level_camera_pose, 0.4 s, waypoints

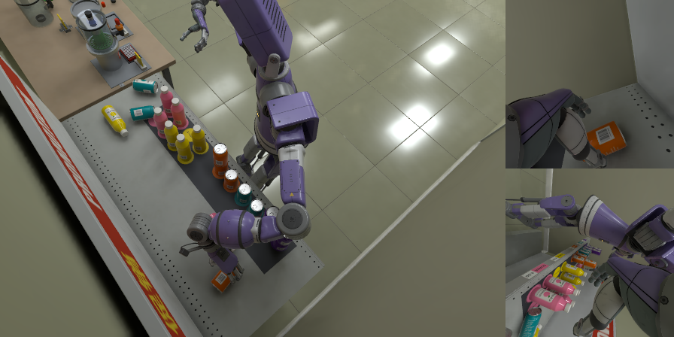R -203 994 1059, -60 36 -72, 77 0 -64, 77, tips 15 1 124, 21 93 126, 4 93 126, -12 94 121. L -25 1116 123, -3 98 -20, -81 9 57, 78, tips 15 0 125, 21 -94 126, 4 -93 126, -13 -93 121. Base. Camera 1214, 6 90 42, 100 -7 0
R449749515440536428577500436077t500500500i500500500m500500500r500500500 L494779281497598480419509557078t500500500i500500500m500500500r500500500 B500500500

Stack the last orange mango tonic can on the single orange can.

R449749515440536428577500436078i500501500m500501500 L494780279499598478423513562079t501501500
